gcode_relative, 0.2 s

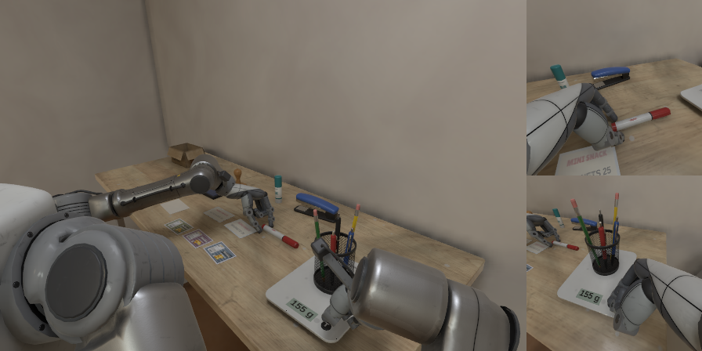R 217 -480 844, 22 50 -84, 76 -62 -17, 0, tips 22 48 87, 19 52 134, 7 47 80, -11 43 71. L 567 -339 817, -37 -36 -86, -71 71 1, 13, tips 15 -30 135, 17 -71 136, 7 -47 80, -11 -43 72. Camera -180 -421 1255, 93 10 -35, 9 -100 -4

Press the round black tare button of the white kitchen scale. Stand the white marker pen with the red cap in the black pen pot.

T1 G91 G1 X-8.2 Y-12.9 Z30.6
T2 G91 G1 X0.0 Y-0.5 Z-0.2 A0.0 B0.0 C0.0 S0.0
T2 M100 (thumb) 0.4 -3.4 -0.7
T2 M100 (index) 0.0 4.7 -1.0
